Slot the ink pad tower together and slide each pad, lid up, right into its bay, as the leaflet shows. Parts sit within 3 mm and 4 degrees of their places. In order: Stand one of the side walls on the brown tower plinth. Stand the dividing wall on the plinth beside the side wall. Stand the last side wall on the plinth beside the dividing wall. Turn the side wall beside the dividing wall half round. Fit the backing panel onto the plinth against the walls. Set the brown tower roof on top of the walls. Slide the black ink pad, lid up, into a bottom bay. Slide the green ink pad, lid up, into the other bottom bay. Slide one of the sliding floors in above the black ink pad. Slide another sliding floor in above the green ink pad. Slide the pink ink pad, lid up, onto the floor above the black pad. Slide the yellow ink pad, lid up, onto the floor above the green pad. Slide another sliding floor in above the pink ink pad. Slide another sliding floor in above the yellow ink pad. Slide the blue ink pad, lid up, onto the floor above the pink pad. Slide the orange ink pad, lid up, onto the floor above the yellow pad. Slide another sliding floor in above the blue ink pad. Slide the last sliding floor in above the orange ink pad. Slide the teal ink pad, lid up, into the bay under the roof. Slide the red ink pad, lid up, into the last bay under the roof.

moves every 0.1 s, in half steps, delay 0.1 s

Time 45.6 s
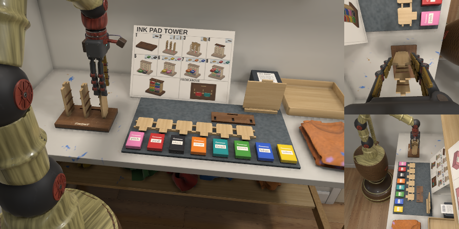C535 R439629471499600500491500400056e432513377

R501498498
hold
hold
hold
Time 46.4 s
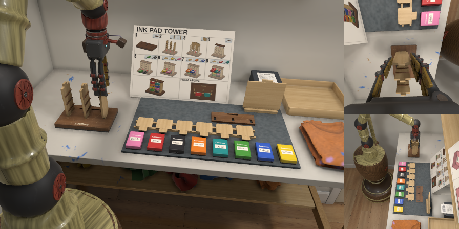C535 R439629471499600500491500400056e432513377

R501484496
R501484498
R501488498
hold
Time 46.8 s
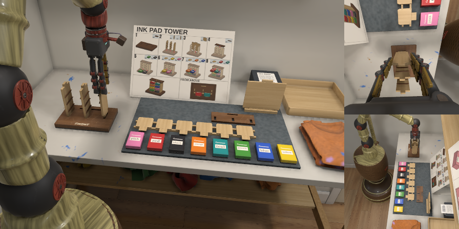C535 R439627471499600501491501400056e432512376

hold
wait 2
R500502497500502500500
R500506497
R501508496
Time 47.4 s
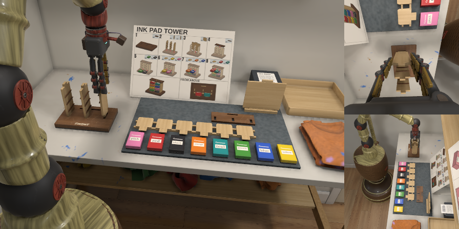C535 R439627471499600500490500401056e432512376

R501506496
R500508497
R500508497
R501508498
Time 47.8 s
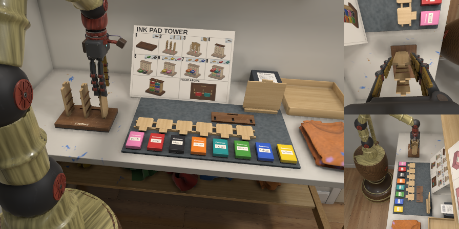C535 R439630471499600500490500401056e432513377

R501506498
R503506497
hold
R500500497
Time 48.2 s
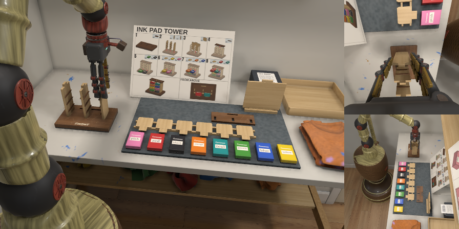C535 R439632471499600500490500401056e432513378

hold
hold
hold
R501496498500500500510
hold
